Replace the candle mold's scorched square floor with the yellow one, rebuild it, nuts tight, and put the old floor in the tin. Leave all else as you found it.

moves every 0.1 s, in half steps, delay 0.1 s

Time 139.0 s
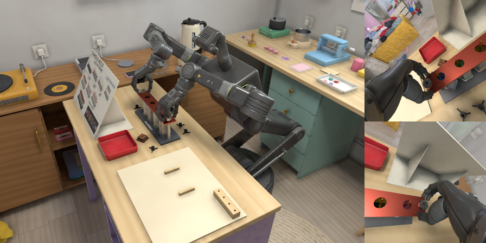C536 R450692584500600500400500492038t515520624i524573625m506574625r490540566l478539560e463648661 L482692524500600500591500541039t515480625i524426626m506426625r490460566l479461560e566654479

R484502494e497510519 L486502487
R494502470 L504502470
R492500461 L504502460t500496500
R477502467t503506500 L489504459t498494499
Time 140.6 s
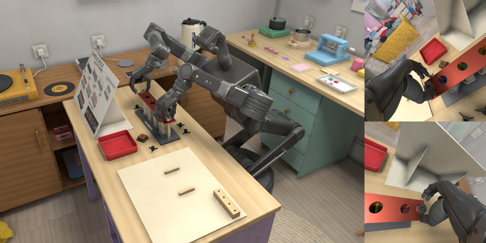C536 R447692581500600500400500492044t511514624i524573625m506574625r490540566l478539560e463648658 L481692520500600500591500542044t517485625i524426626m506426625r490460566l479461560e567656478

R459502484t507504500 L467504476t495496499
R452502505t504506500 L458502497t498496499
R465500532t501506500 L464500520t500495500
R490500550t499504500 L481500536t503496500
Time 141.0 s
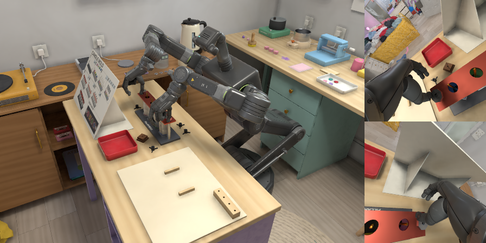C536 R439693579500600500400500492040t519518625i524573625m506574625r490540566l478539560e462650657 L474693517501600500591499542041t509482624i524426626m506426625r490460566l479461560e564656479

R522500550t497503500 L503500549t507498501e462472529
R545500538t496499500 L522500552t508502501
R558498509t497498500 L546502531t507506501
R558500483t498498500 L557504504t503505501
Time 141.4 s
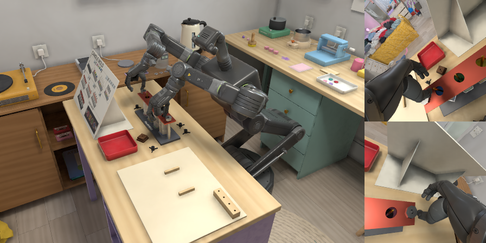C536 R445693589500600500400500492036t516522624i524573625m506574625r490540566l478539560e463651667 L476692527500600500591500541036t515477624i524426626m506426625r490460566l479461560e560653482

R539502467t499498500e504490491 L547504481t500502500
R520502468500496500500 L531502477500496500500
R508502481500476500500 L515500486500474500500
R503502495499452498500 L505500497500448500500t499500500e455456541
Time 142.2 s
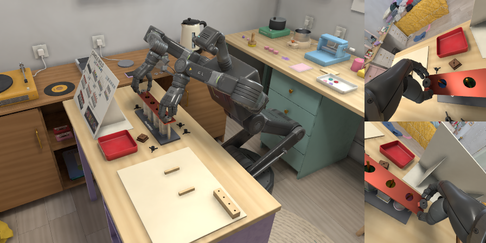C536 R451693584500600501420501440038t515521624i524573625m506574625r490540566l478539560e462656672 L483693524500600500551499586038t515480624i524426626m506426625r490460566l479461560e558646487

R501500498498420501500 L503502497500398500500
R501500498498436501500t500501500 L503502497500400500500t500499500i500502500m500502500e432462586
R501500498498462501500t500507499i499497500m500497499 L501502498498412501500t500494499i499504499l500500499e445464583
Rt500502500i500498500m500497500 L502498499498430501500t500498500i500503500l500501500e460466577
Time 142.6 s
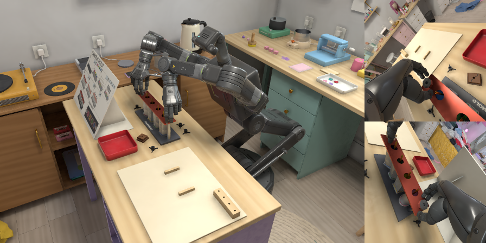C536 R450693583500600500462500407036t515522624i524573625m506573625r490540566l478539560e461665679 L483693524500600500474500597035t515478624i524428625m506428625r490460566l479461560e544637504

R504504499t500507500i500493500m500492500 L504502499500460500500t500493500i500507500m500506500
R504504499t500509500i500489500m500489500 L503504497t500491500i500510500m500511500
Rt500507499i499496500m500497499r500500499l500500499 Lt500496499i500502499m500502499
Rt501517495i499493498m500494497r500500497l501501498 Lt501487496i499505498m500504498r500500498l500499498
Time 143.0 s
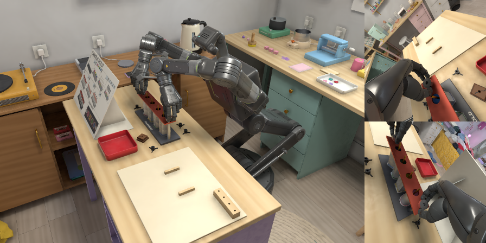C536 R451693583500600499463499407023t515527625i524565626m506566626r490540566l478539560e460665679 L483693524500600500457500590024t515473625i524435626m506434625r490460566l479462560e542635508

Rt503527490i498490496m499490495l501501497 L502502499500500500500t502479493i498507497m499506497r500500497l501500497
Rm499489495r500500497 Li499509498
Rt503526490i498488496m499486495r500500497l501500498 Lt502480494i499510498m500509497r500500497l501499497
Rr500500497l500500498 Lt502479493i499511497r500500497l501500497
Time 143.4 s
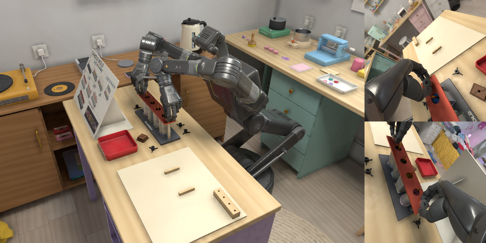C536 R451693584500600500463500407020t516530624i523565625m506566624r490540562l479540557e460666679 L483693524500600500457500590022t515470624i524434625m506434624r490460563l479461557e542636508

Rt502526490m500487495r500500497l500500498 Lt502477492m500510496
R501500498502520499500r500500497l500500498 L503502497500520500500t502475491i498513496m499512496r500500497l500500498
R501500498502558499500 L503502497500558500500l500500498e515492496
R503500497501586502500t501523492i499489497m500489496r500501497l500501498 L503502497500586500500r500499497
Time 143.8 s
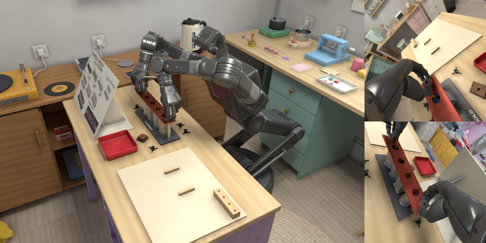C536 R451693584501600500454501411020t516530624i523565625m506566625r490540559l479540554e461665679 L483693524500600500467500594021t515471624i524435625m506435624r491460560l479461554e543636507

R503500497501596502500t500519494i499491498m500491497l500501498e514452482 L503502497500596500500t502473490l500499498
R501500498500598500500t500518494i499492498 L503502497500596500500
R501500498500598500500t501519493i499491497r499501499l500501499 L504502499502596499500r499499499e537534443
R501502498500598500500t501519494l500501499 L504502499502598499500e533554436
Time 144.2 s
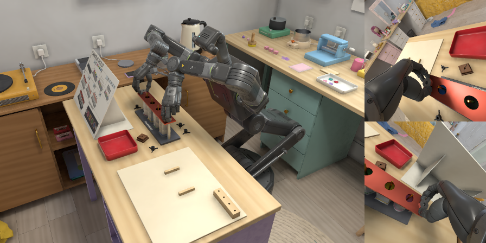C536 R451693583500600500408500461021t515530624i524565625m506566625r490541557l478541552e463654670 L483693524500600500534500594020t515471624i524435625m505435625r491459557l479460552e553637497

R502502499500596500500r500502499 L503502497501596502500m500512495r499499499l500499499e532570432
R502500499500596500500t502521493m499489496 L502502499501596502500
R502500499502596499500t502522492i498491497e512476437 L502502499500598500500
R502500499502596499500e524466442 L502502499500598500500
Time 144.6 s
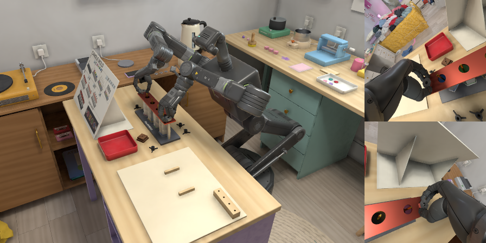C536 R451693583500600499404500529021t515530624i524564625m506566625r490543556l478542551e465645654 L483693524500600500586500550020t515470624i524435625m505435625r490458556l478459551e564651482

R502500501501596502500t502523492i498490497m500488495e531464446 L502502499502596501500t502477492i498511497m500510496r500499499l500499500
R502500501501588502500e528472456 L502502499502588501500t502475491i498512496m500511495
R502500501500574500500t502526490i498488496m500487494 L502502499501574502500t502477492i498511497m501510496
R502500501500558500500e506498482 L502500499500550500500t502475491i498512496m501511495
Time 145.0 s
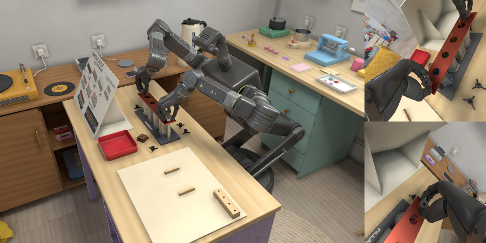C536 R451693583500600500442500581020t516530624i524565625m506566625r490543556l478542551e471638638 L483693523500600500599500487020t515471624i524436625m505435624r490457556l478458551e571663474

R504500501500546500500e506496490 L502500499500524500500t502473490m500512495
R504498501500532500500m499487495
hold
hold
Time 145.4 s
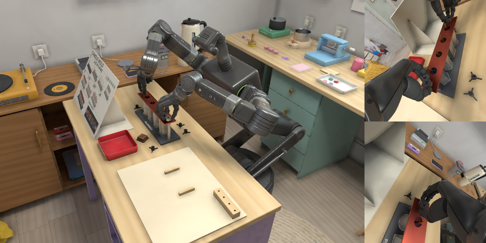C536 R450693583500600500469500595020t516530624i524564625m506565625r490543556l478542551e473637632 L483693523500600500596500471020t515471624i524436625m506435624r490457556l478458551e572666473

hold
R504500499500500500500
hold
hold
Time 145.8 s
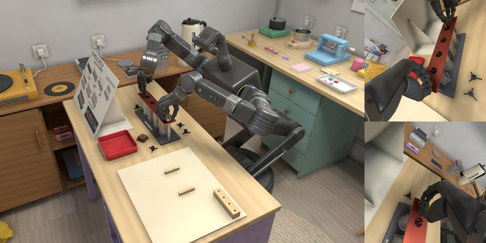C536 R450693583500600500470500595020t516530624i524564625m505565625r490543556l478542551e473637632 L483693523500600500596500471020t515471624i524436625m506435624r490457556l478458551e572666473

hold
R504500501500494500500t500516495i499493498m500492497 L502502499500496500500t501483495i498507498m500507497
R504500501500488500500t500503500i500499500m500499500 L502502499500492500500t500497500i500501500m500501500
R504500501500486500500t500499500i500501500m500501500 L502502499500488500500t500501500i500499500m500499500
R502502501499482498500t499499500i500502500m500502500 L504502499498484501500t500501500i500499500m500499500
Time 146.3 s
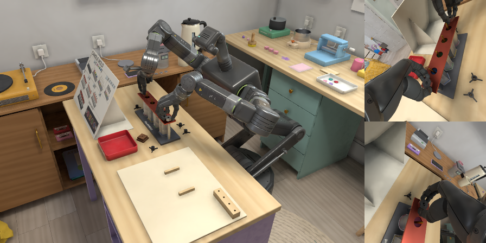C536 R451693583499600500465499594023t517527625i524565625m505566625r490543556l478542551e473636633 L483693524500600501597500476023t514473625i524435625m506434625r490457556l478458551e572666473

R502502499499466498500t499499499i500502500m500503500 L504502499498468501500t501501500i500498500m500498500
R502502499500444500500t499499499i500503500m500503500 L504502499500446500500t501502500i500497500m500498500
R504500499498422501500t498495499i500505500m500505500r500499502l500499501e491498569 L504502499500424500500t501506500i500494500m500494500r500501502l500501502e466446530
R504500499498408501500t498495500r500499504l500499503 L502502499500410500500m500495500r500501504l500501503
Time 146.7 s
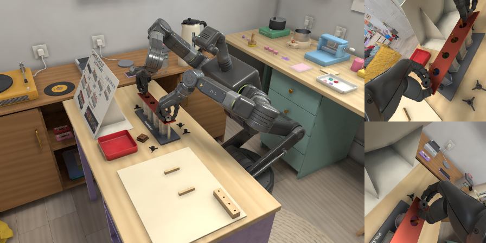C536 R451693584500600500434500575029t517524624i524569625m505569625r490543556l478541551e472636639 L483693524500600500599500511029t515475624i524431625m506431625r490457556l478458551e570661475

R502500499500402500500m501503500r500497505 L502500499500402500500r500503505l501502506
R501502498500404500500t499499500i500502500r500499506l501499505e481522600 L501500498500402500500t500501500m501499500r500501506l501501503e427428561
R503502495500404500500t499500500e472542605 L501502498500402500500l501502504
R503500497500402500500r500500504l500500503e464566607 L501502498500402500500r500499504l501501503
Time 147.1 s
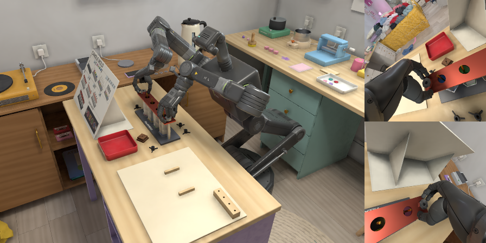C536 R451693583500600500401500514036t515521624i524572625m506572625r490541563l479540556e469639656 L483693524500600501568500573036t515479624i524428625m506427625r490460563l478460556e560648485

R502502499500402500500l500500502e458590606 L502502499499402498500i499500500r500500502
R502500499500402500500l500500502 L502500499499400498500r500500502l500500502
R502498499500402500500r500500501 L504500499499402498500e423468578
R504500499500404500500 L506504498500404500500e437464583
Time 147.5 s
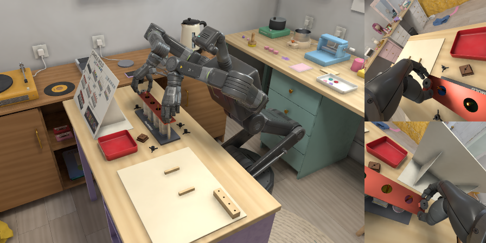C536 R451693583500600501411501454037t515521624i524572625m506572625r491540565l478540558e463651668 L483693524500600500513500599036t515479624i523428625m507427625r490459565l479461559e550643494

R504500499498416501500l500499501 L504502499500416500500e452462583
R502500499498434501500t500502500i500498500m500498500 L501500498498432501500t500497500i500502500m500502500e459472573
R501500498500456500500t500508500i500493500m500492500 L503500497500456500500t500491500i500508500m500508500
R501500498500476500500t500511500i500489500m500489500 L503500497500478500500t500488500i500511500m500511500
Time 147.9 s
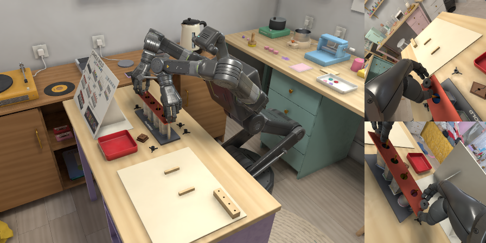C536 R450693584500600500451500413032t515523624i524570625m506570625r491540565l478539560e462662678 L483693524500600500456500590031t515476624i523430625m507430625r490459566l478461559e542636508

Rt500508500i500493500m500493500 Lt500497500i500501500m500501500
Rt501506499i499499500m500498499l501500499 L504502499500498500500t501489497i500503499m499503499r500500499l501500499
Rt502516495i498496498m499494496r499500497l501501497 Lt502478492i499507497m499507496r500500497l501500497
Rt503526490i498490496m499488494 Lt503472489i498512496m499511495
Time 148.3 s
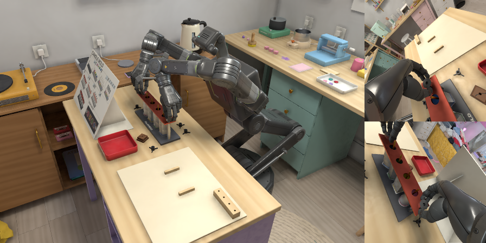C536 R451693583500600500455500411023t515528624i524565625m507566625r491540565l479539559e461663679 L483693524500600500452500588023t515472624i524434625m506434625r490459565l479461559e541636508

Rt501517494i499493497m499492496 Lt502475490i498512496r500500497
R501500498500512500500t501518494i499490497m500489496r500500497l501500498 L503500497500512500500t502474491i498514496m500512496r500500497l501500498
R501500498500534500500t501521493i498489497m500488496l501500498 L503500497500536500500l501499498
R502500499500552500500t502524492i498488497m500487496r500500497l500500498 L505500497501552502500r500500497l500500498
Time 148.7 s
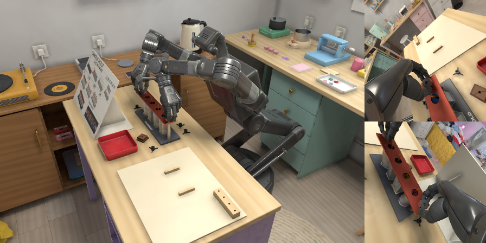C536 R451693584500600500446500416021t515529624i524564625m506565625r490540561l479540555e462662678 L483693524501600500463500593021t515471624i524435625m506435624r490459561l479461555e543636507

R501500498500558500500t501522492i498490497r500501497l500500498 L503502497501558502500t502474490l500500498e517492493
R502500499500558500500t501517495i499492498m499490496l500500498 L503502497500558500500t502473490r500499497l500500498
R502500499501558502500r500501497l500501498 L503500497500558500500
R502500499502558501500t502519494m499489496l500501498 L503502497500558500500
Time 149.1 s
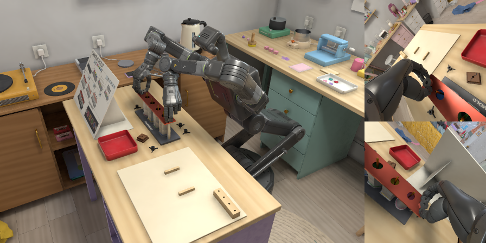C536 R451693583500600499417500445021t514529624i524564625m506566625r490541558l479540553e462655672 L483693524500600500503500600021t516471624i524435625m506436624r490459558l479460553e550636501

R502500499502558499500t503522493i498491497m500488495r500501498e508472477 L503502497500558500500r500499498l500499499
R502500499500560500500t505525491i498489496m500486494l500501499 L503502497500558500500
R502500499500560500500t506525491r500501499l500501499 L502502499500558500500e515524469
R502500499500558500500r500501499 L502502499500558500500t501473490r499499499l500499499
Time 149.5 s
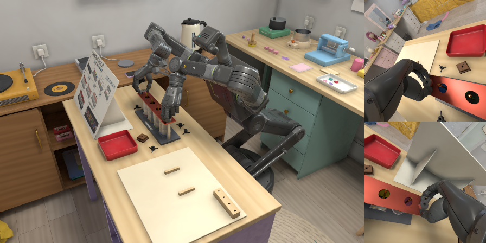C536 R451693583500600500402500479020t511530623i525563625m506566625r490542556l478541552e464650665 L483693524500600500539500592021t516471624i524435625m506436624r490458557l479459552e555638495

R502500501502558499500t508525491m499485494 L501500498501558502500e513536463
R502500501502558499500 L504500499501558502500e508546461
R502500501500560500500 L504500499501558502500
R502500501500552500500t511525491 L502502499500550500500
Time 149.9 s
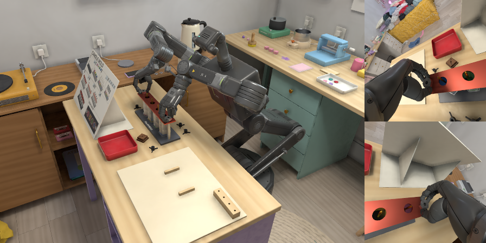C536 R451693583500600500403500525019t508530623i525563624m505565625r490543556l478542551e465644652 L483693524500600500576500565021t515471624i524435625m506436625r490457556l478459551e562650483

R503500503500536500500t514525491i496489496 L502500499500534500500
R502500499500524500500 L502500499500524500500
R503500497502520499500 L502500499502520501500t502476492i498511497m500510496
R503500497502520499500t515526490i497488496m500488494 L502500499502520501500t501481494i499508497m500507497
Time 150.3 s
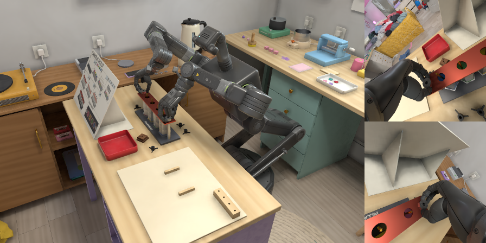C536 R451693584500600500410500544018t508530623i524564624m505563625r490543556l478542551e466643648 L483693524500600500588500547021t514471624i524435625m506435625r490457556l478459551e565654480

R503500497500520500500 L504500499500520500500
R503500497500520500500e503496505 L502502499500518500500m500508497
R501500496500522500500t517525491i497486496m500489496e507490504 L502502499500518500500
R501500496500522500500e509488504 L501500498500520500500t502480494i498509498
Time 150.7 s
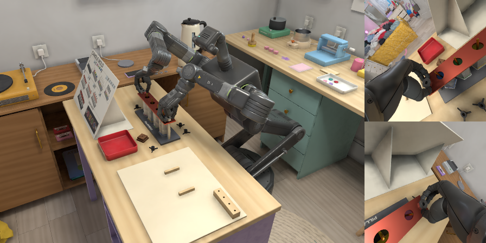C536 R451694584500600501416499555017t508531623i524565625m506562623r490543556l478542551e467642645 L483693524500600500593500536021t514471624i524435625m506434625r490457556l478459551e567656478

R501500496498520501500 L501500498500520500500t503478492i498511497m500511495
R501500496498520501500t518525490i496485495m500491496e505494505 L501500498502518501500t502482495i498509498m500509497
R501502498500498500500e493506522 L502502499500496500500t502482494
Rt520525490i496484494 Lm500508497
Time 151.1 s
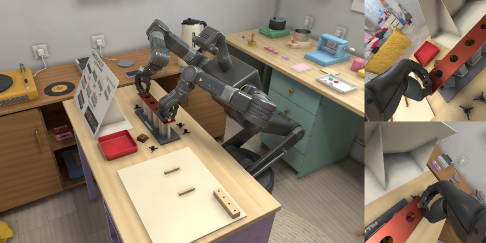C536 R451693584499600500424499565017t508531623i524565625m506562624r490543556l478542551e469639642 L483693524500600500597500525021t514471624i524435625m506435625r490457556l478459551e569659476

L502502499
hold
R500500494m500495498
L501502498500504500500t504479493i498510497m500510496
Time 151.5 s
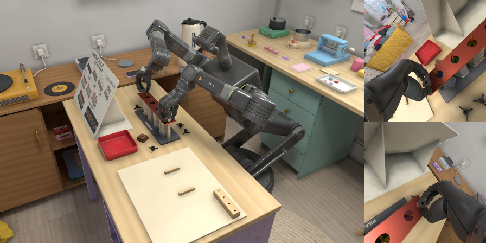C536 R451693585500600501421499561015t512531623i523565625m506558622r490543556l478542551e469640644 L483693524500600499596500529021t514471624i524435625m506434625r490457556l478459551e568658477

L501502498500524500500
L501502498502544499500
L501502498502556499500
L502502499500558500500
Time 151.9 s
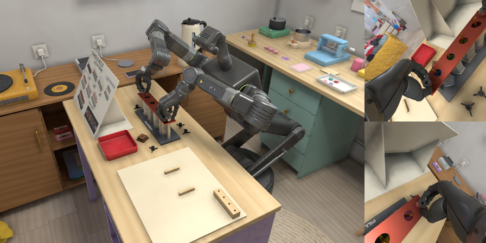C536 R452693585500600501421499561015t512531623i523566625m506558623r490543556l478542551e469640643 L483693524500600500600500508021t515471624i523435625m506435625r490457556l478459551e570661475

Ri498482494m500497499 L502502499500558500500e491514496
L502502499500554500500t502478493i498511497m500510496
L502502499500536500500t502475491i498513496m500512495
Lt502474491
